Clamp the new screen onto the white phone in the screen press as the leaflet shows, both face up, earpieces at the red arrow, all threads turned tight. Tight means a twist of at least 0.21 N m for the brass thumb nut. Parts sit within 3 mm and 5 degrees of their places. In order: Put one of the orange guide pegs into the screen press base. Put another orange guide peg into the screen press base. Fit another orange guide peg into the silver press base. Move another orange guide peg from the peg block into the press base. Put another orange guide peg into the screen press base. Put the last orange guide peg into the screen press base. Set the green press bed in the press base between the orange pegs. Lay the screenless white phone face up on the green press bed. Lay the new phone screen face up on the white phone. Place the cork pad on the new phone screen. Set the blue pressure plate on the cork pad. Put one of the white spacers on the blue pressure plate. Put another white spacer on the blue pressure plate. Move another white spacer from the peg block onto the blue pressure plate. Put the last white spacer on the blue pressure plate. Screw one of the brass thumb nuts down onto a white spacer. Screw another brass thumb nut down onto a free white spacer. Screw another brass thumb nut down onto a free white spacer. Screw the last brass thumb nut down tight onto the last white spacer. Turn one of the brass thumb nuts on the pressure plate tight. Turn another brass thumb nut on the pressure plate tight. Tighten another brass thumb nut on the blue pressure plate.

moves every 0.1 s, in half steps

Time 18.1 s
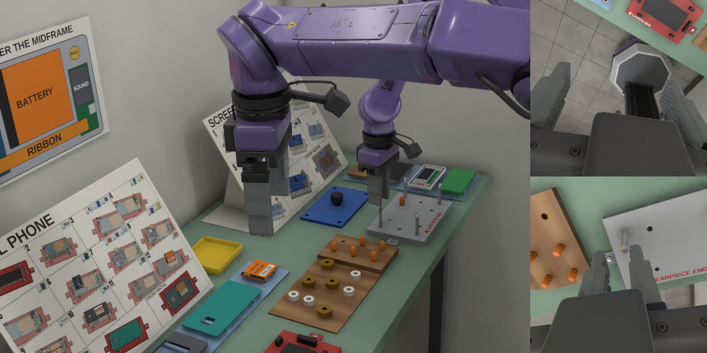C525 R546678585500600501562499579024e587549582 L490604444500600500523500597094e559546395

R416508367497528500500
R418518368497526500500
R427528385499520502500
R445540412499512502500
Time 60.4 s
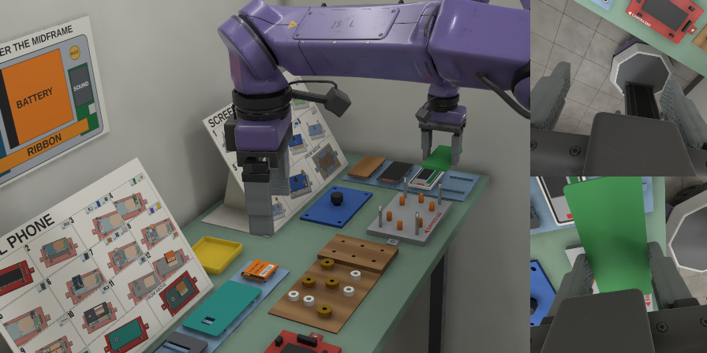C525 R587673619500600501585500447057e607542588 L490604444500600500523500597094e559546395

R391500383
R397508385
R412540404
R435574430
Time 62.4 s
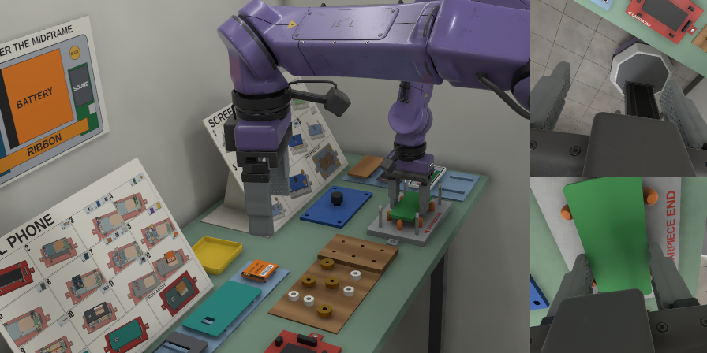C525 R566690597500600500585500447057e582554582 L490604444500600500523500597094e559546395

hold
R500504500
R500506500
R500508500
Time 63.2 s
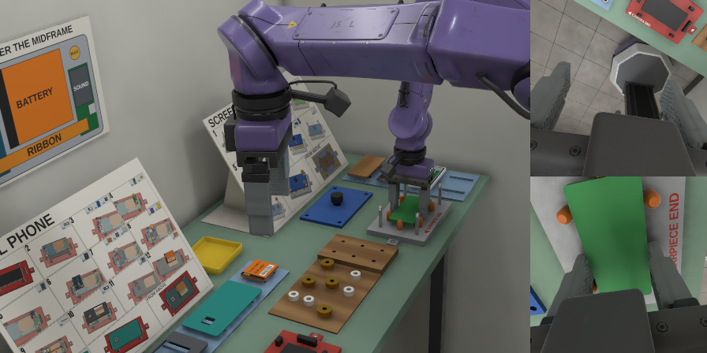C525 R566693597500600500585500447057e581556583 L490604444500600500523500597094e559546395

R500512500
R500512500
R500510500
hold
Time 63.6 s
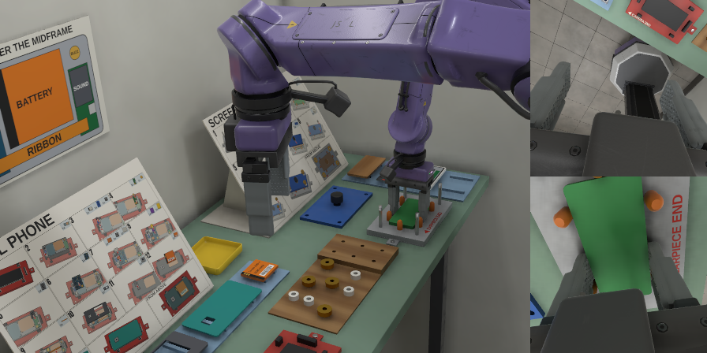C525 R566695597500600500585500447057e580558583 L490604444500600500523500597094e559546395

hold
hold
R503500500500500500510
R503500500500500500509
hold
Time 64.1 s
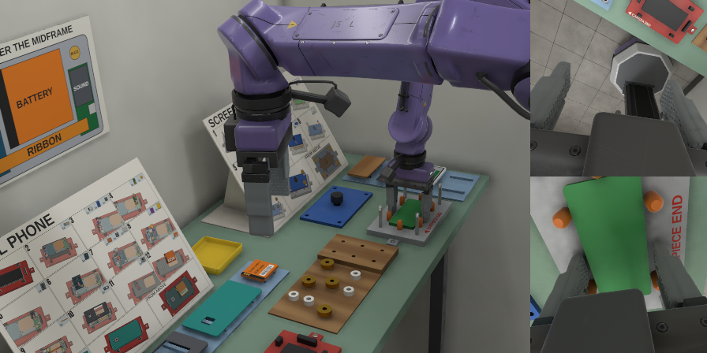C525 R566695597500600500585500447066e580558584 L490604444500600500523500597094e559546395

R500500500
R500496500
R499480502
R501458506
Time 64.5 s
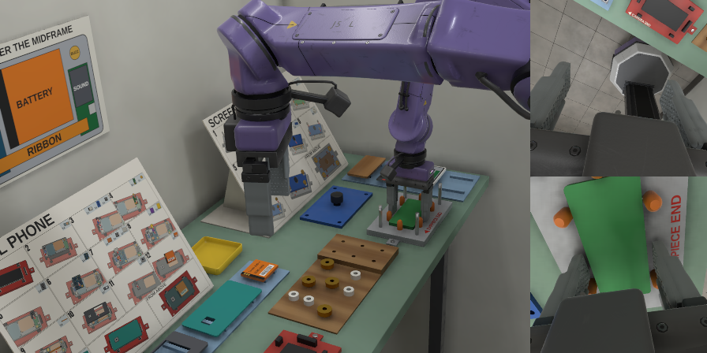C525 R566694597500600500585500447066e581558583 L490604444500600500523500597094e559546395

R508432522
R520416543
R532418573
R542434599e580462534
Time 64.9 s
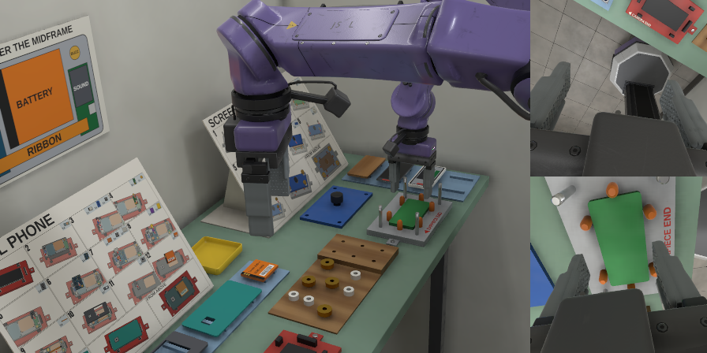C525 R569682604500600500585500447066e588549582 L490604444500600500523500597094e559546395

R549458616
R553478627
R556496630
R556508630
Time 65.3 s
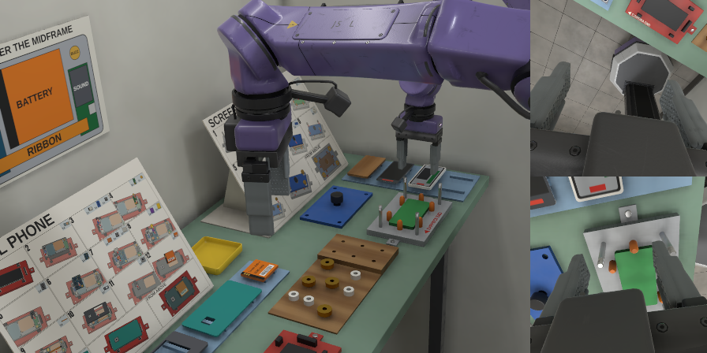C525 R577678623500600500585500447066e600548591 L490604444500600500523500597094e559546395

R554524623
R548540611
R536552584
R524554554
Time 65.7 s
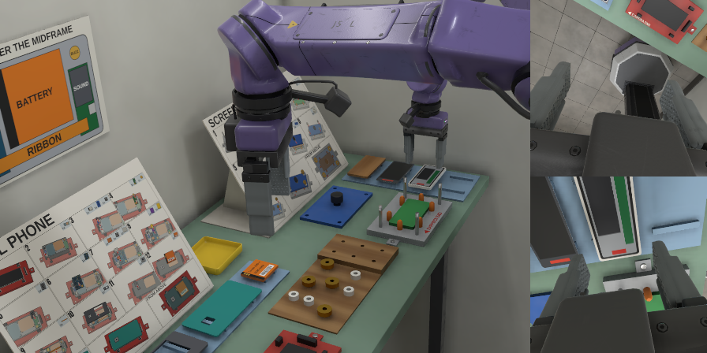C525 R584684640500600499585500447066e606556601 L490603444500600500523500597094e559546395

R511540529
R504522511
hold
hold
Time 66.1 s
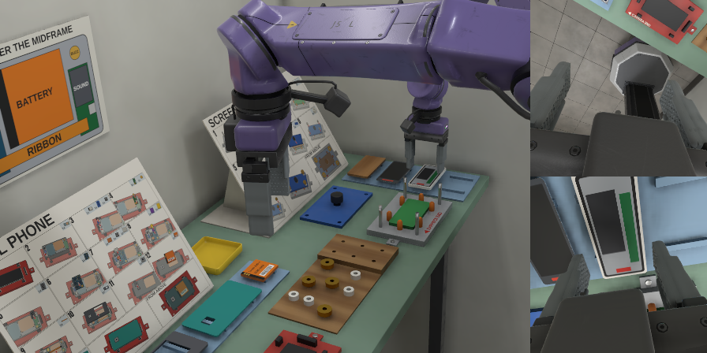C525 R585688642500600500585500447066e606561604 L490604444500600500523500597094e559546395

hold
hold
R504506505
R505512509
R505516509
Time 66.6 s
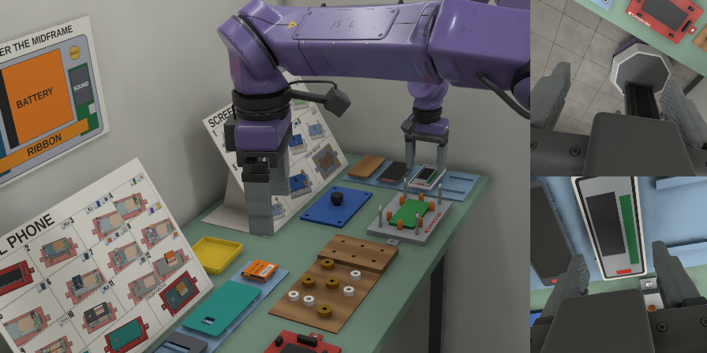C525 R585689643500600500585500447066e606562605 L490604444500600500523500597094e559546395

R504518505
R500520503
R500524500
R500526500
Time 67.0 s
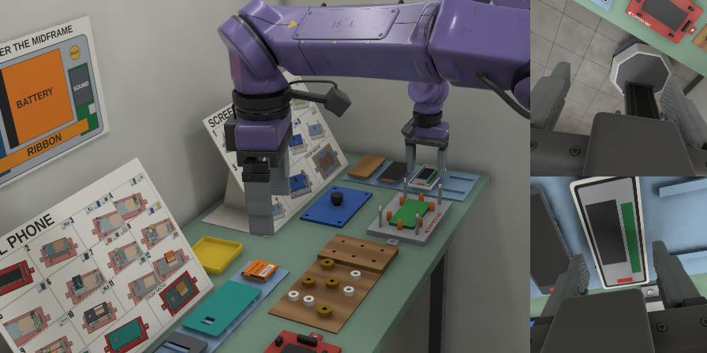C525 R585692643500600500585500447066e606564606 L490604444500600500523500597094e559546395

R500526500
R500520500
R500514500
hold
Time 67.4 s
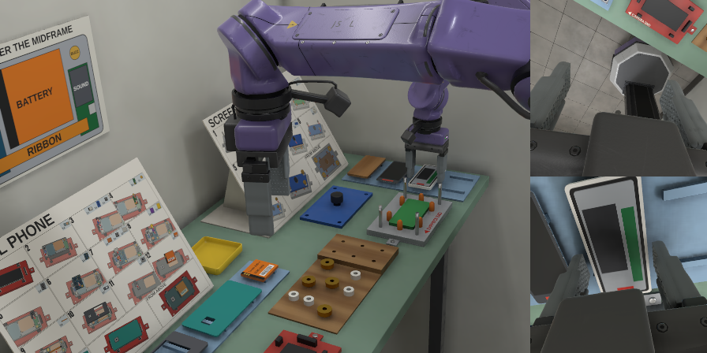C525 R586695643500600500585500447066e605567607 L490604444500600500523500597094e559546395

hold
hold
R500500500500500500486
hold
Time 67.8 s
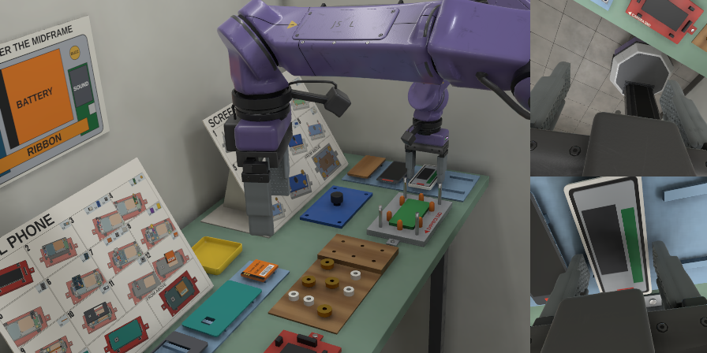C525 R586696643500600500585500447057e605567607 L490604444500600500523500597094e559546395

hold
hold
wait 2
R501476498
R501450498e515460487
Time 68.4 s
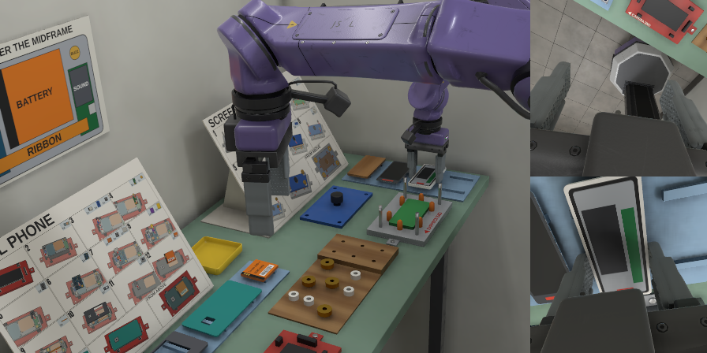C525 R586695643500600500585500447058e605567607 L490604444500600500523500597094e559546395

R500410500
R498384493
R485388463
R471410427
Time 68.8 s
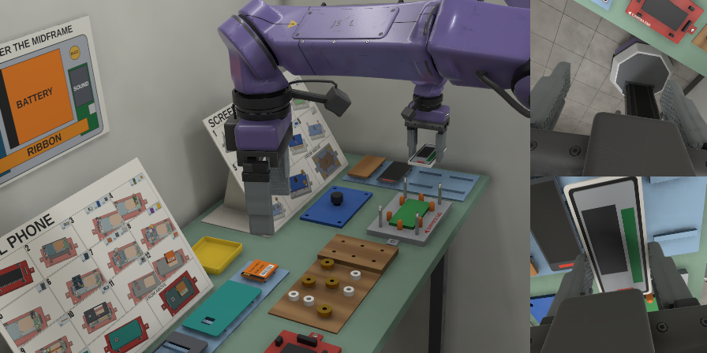C525 R584678641500600500585500447058e608555602 L490603444500600500523500597094e559545395

R456444393
R447472373
R443490362
R442498356
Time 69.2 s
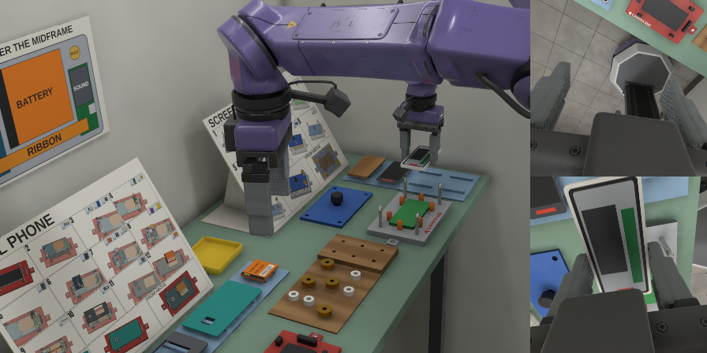C525 R576673622500600501585500447058e602546590 L490604444500600500523500597094e559545395

R443500355
R443508358e450484431
R454538383e443512459
R465574415
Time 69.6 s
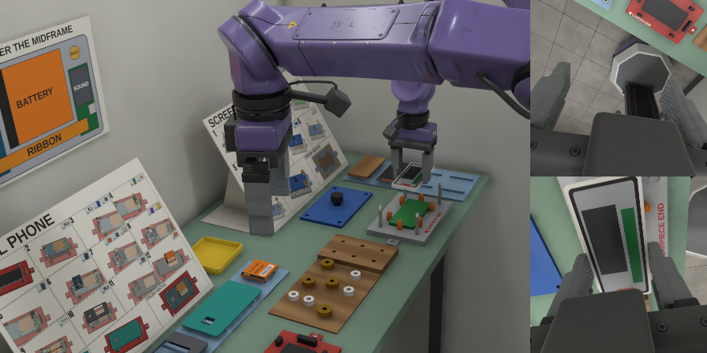C525 R568676601501600501585500447058e593543579 L490604444500600500523500597094e559546395

R480590451
R490586477
R496558492
R501532496
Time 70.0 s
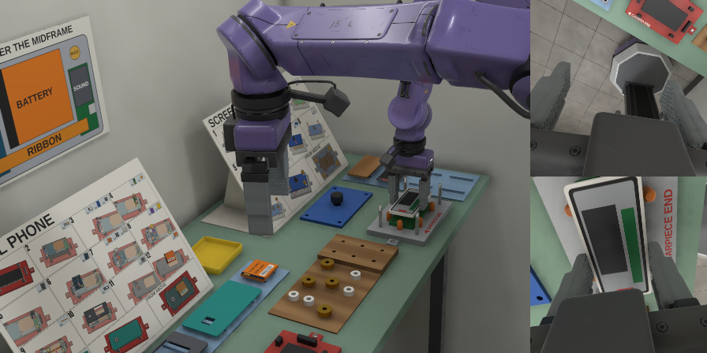C525 R566688597501600500585499447058e584552581 L490604444500600500523500597094e559546395

R501510498
hold
hold
hold
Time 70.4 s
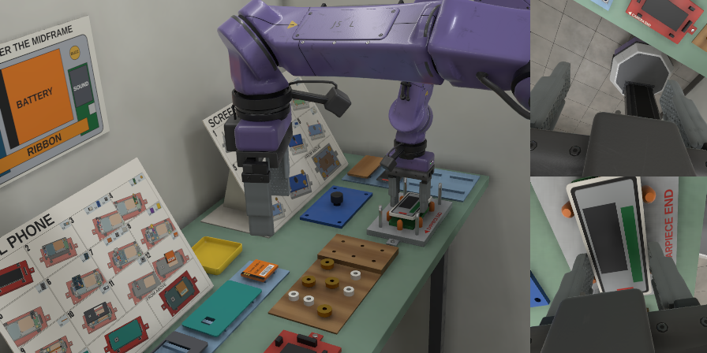C525 R566689596500600500585500447058e583553582 L490604444500600500523500597094e559546395

hold
R500502500
R501504498500502500500
hold
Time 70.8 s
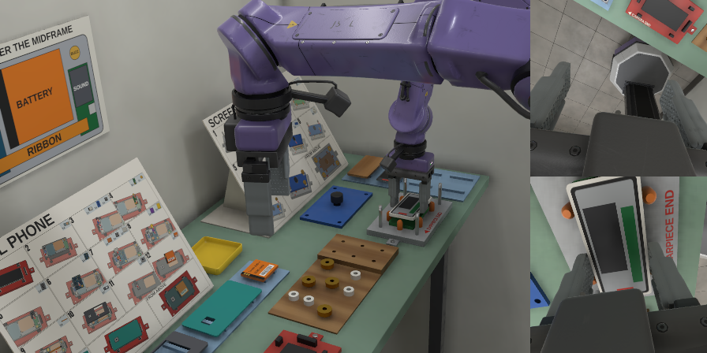C525 R566689596500600500585500447058e583553582 L490604444500600500523500597094e559546395

R500506500
R500506500
R500506500
R500504500
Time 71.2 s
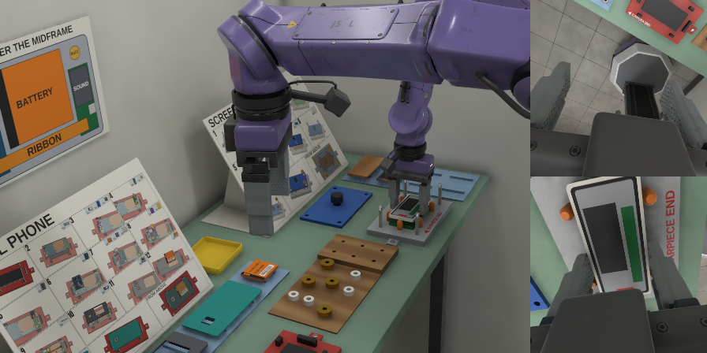C525 R566690597500600500584500446058e583554582 L490604444500600500523500597094e559546395

R500504500
R500506500
R500510500
R500510500
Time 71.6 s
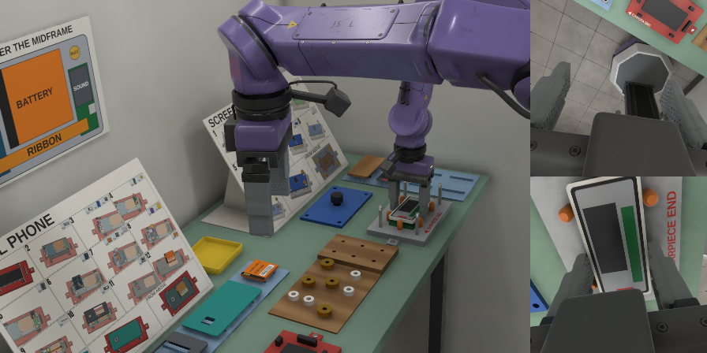C525 R566692597500600500584500446058e582555583 L490604444500600500523500597094e559546395

R500510500
R500508500
hold
R500504500
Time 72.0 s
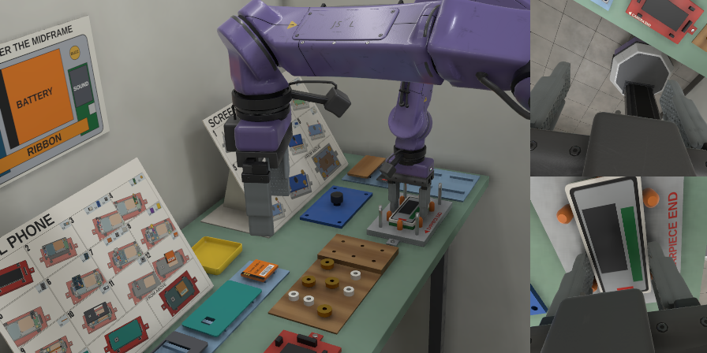C525 R566692597500600501585500447058e581556582 L490604444500600500523500597094e559546395

hold
hold
R500502500499500502510
R500502500499500502508
hold
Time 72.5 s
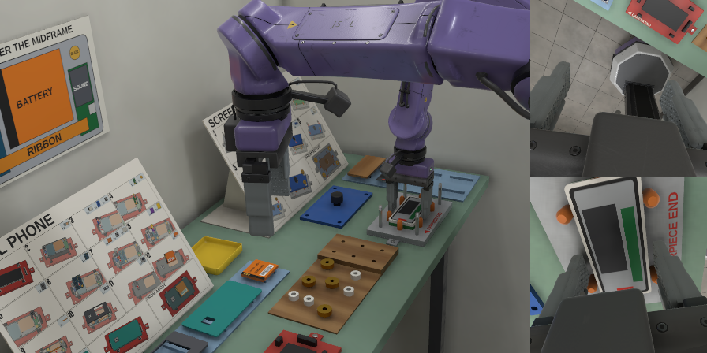C525 R566693597500600500585500447066e581556583 L490604444500600500523500597094e559546395

hold
R502488501
R500468503
R500446523
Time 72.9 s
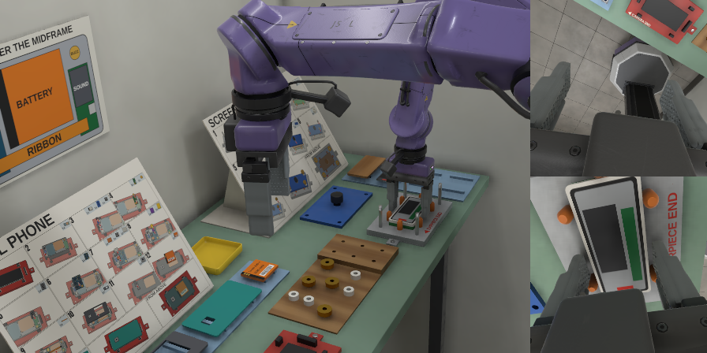C525 R566691597500600500585500447066e583555583 L490604444500600500523500597094e559546395

R501432554
R504434589
R504448619
R503466636
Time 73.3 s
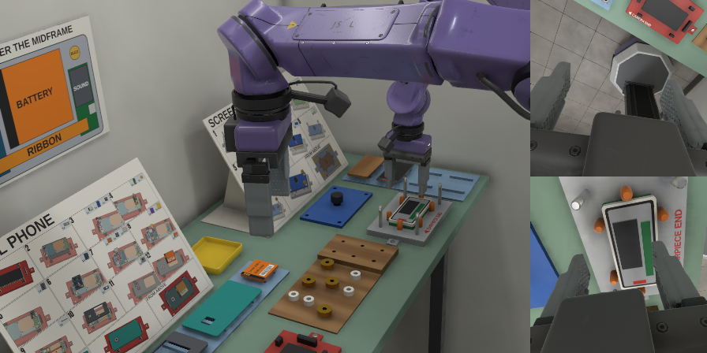C525 R566681608499600500585500447066e590549585 L490604444500600500523500597094e559546395

R504482645
R505492648
R505500648501498498500
R504512645e526564568
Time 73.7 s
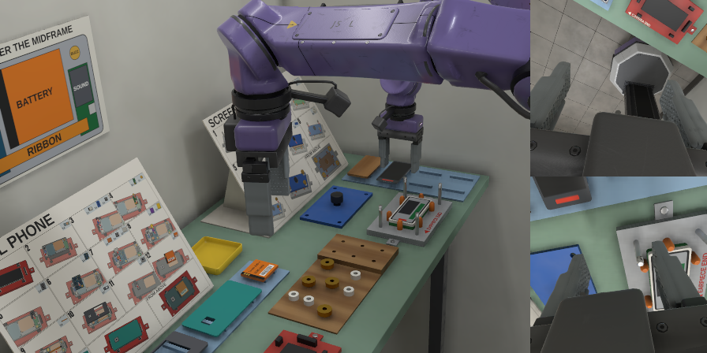C525 R566679630500600499585500447066e595554594 L490604444500600500523500597094e559546395

R505526640e521578567
R504538619
R503548588
R501544554
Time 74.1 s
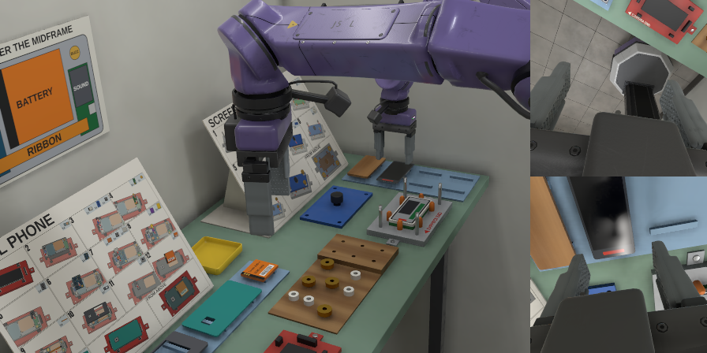C525 R567684650500600499585499447066e598567604 L490603444500600500523500597094e559546395

R500530526
hold
hold
hold
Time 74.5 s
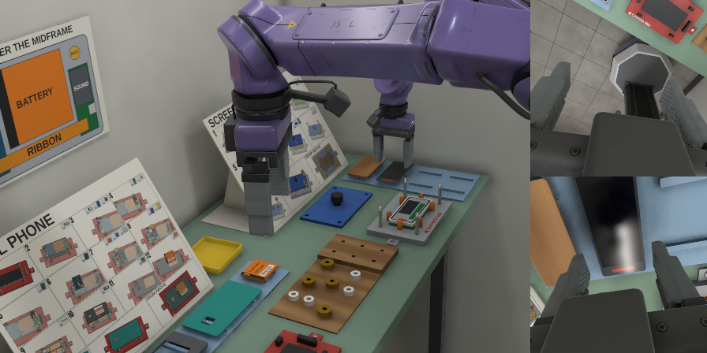C525 R567688653500600500585500447066e598571606 L490604444500600500523500597094e559546395

R500500500
hold
R502502504
R504508508
R507514511
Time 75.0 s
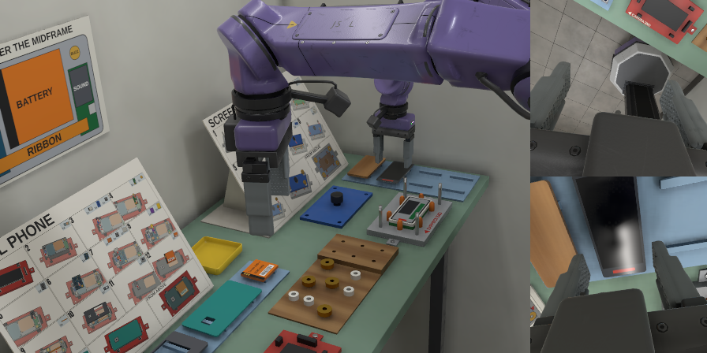C525 R567688654500600500585500447066e598571606 L490604444500600500523500597094e559546395

R504518508
R502520504
R502524501
R500526500
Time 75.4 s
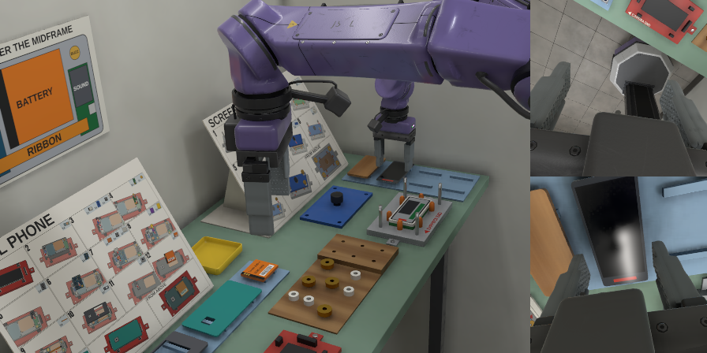C525 R568692655500600500585500447066e598575607 L490604444500600500523500597094e559546395

R500528500
R500526500
R500520500
hold
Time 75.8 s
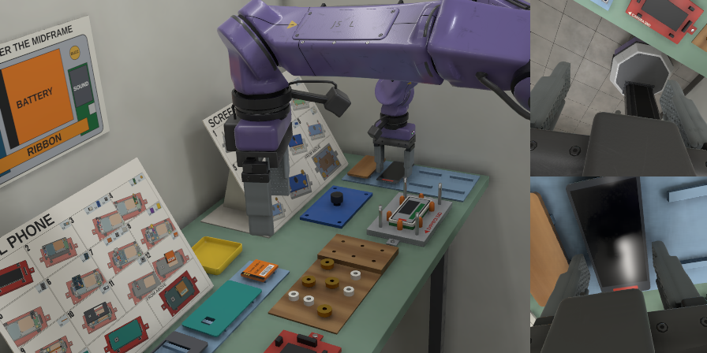C525 R568696655500600500585500447066e597577608 L490604444500600500523500597094e559546395

hold
hold
hold
R500500500500500500485
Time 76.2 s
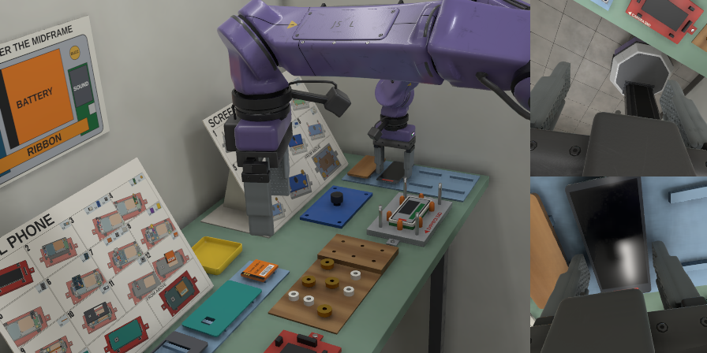C525 R568696655500600500585500447062e597578608 L490604444500600500523500597094e559546395

hold
hold
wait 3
R500478500
R501454498
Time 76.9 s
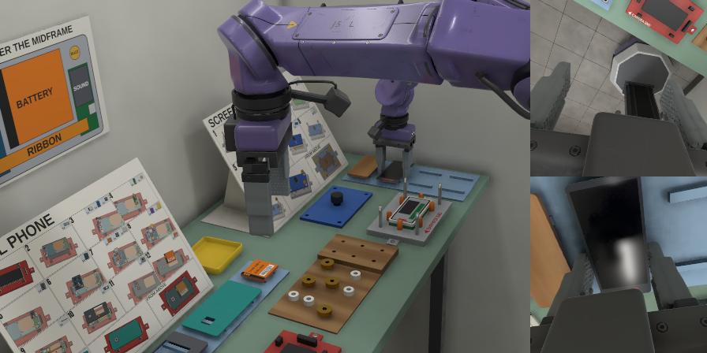C525 R568695655500600500585500447057e597578608 L490604444500600500523500597094e559546395

R500416500
R501390493
R500388467
R500404434
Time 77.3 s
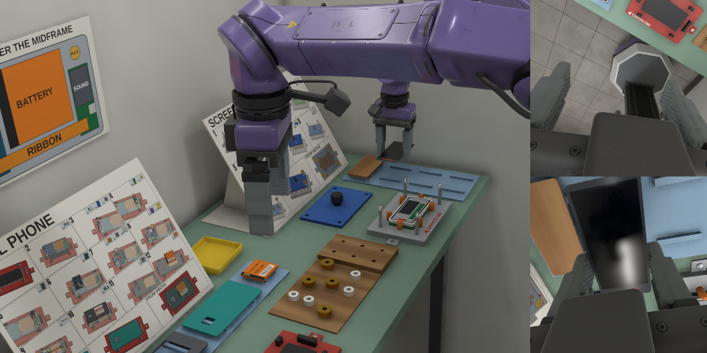C525 R568680653500600500585500447057e599566604 L490604444500600500523500597094e559546395

R498438398
R498466372
R496488358e488434437
R498496352
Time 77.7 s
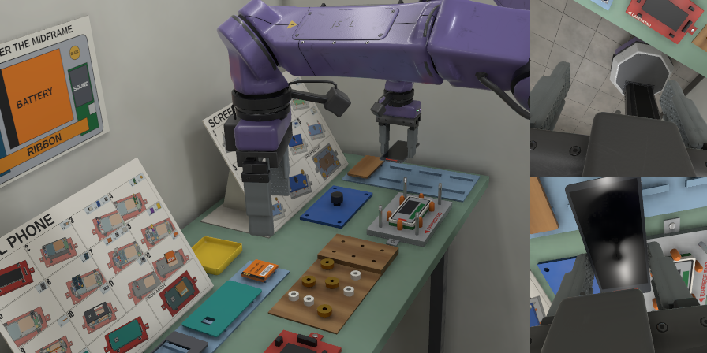C525 R567674634500600501585500447057e598553594 L490604444500600500523500597094e559546395

R498500349
R498500349
R496502348
R497510354
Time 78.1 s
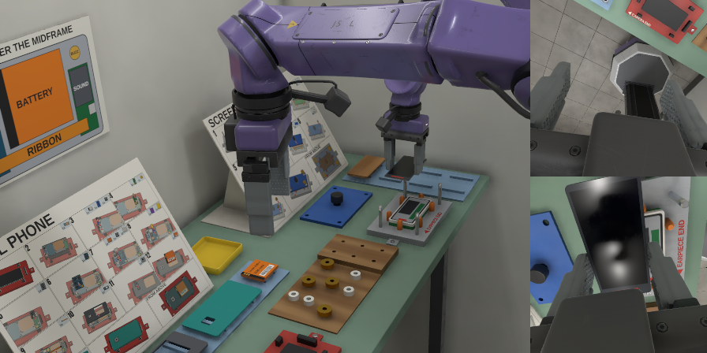C525 R566674610500600501585500447057e594545583 L490604444500600500523500597094e559546395

R499542383
R500576419
R501590456
R499584482499500502500
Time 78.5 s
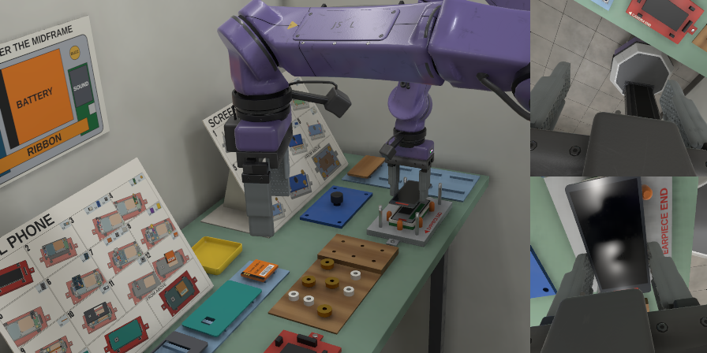C525 R566684597501600500585500447057e586548579 L490604444500600500523500597094e559546395

R499556494
hold
R501510498
hold
